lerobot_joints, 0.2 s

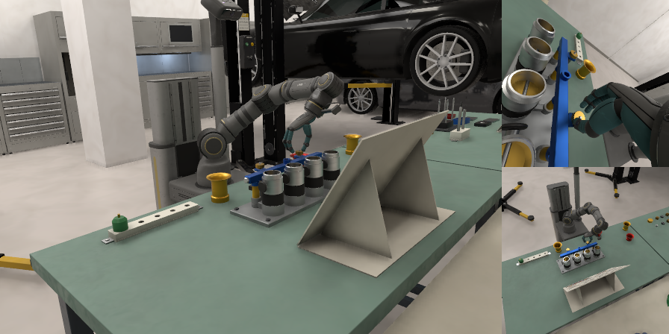R joints 122 -53 96 70 17 110 105, 453 25 129, 1 0 -100, -60 -80 -1, 22, tips 14 26 102, 18 61 105, 3 61 105. Torso joints 430. Base. Camera 1188 -921 419, -68 68 -28, 71 70 -4
{"j1.pos": 122.4, "j2.pos": -52.7, "j3.pos": 96.1, "j4.pos": 70.0, "j5.pos": 17.2, "j6.pos": 109.7, "j7.pos": 105.2, "grip.pos": 28, "thumb_x.pos": 13.5, "thumb_y.pos": 25.9, "thumb_z.pos": 102.3, "index_x.pos": 17.7, "index_y.pos": 60.8, "index_z.pos": 104.9, "middle_x.pos": 3.5, "middle_y.pos": 60.8, "middle_z.pos": 105.0, "t1.pos": 430.3, "forward.pos": 0.0, "left.pos": 0.0, "turn_left.pos": 0.0}

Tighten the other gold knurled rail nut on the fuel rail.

{"j1.pos": 103.5, "j2.pos": -44.0, "j3.pos": 92.0, "j4.pos": 88.2, "j5.pos": 7.3, "j6.pos": 84.9, "j7.pos": 83.3, "grip.pos": 46, "thumb_x.pos": 12.5, "thumb_y.pos": 11.4, "thumb_z.pos": 104.8, "index_x.pos": 17.6, "index_y.pos": 62.0, "index_z.pos": 104.9, "middle_x.pos": 3.5, "middle_y.pos": 61.7, "middle_z.pos": 105.0, "t1.pos": 429.7, "forward.pos": 0.2, "left.pos": 0.1, "turn_left.pos": 0.0}
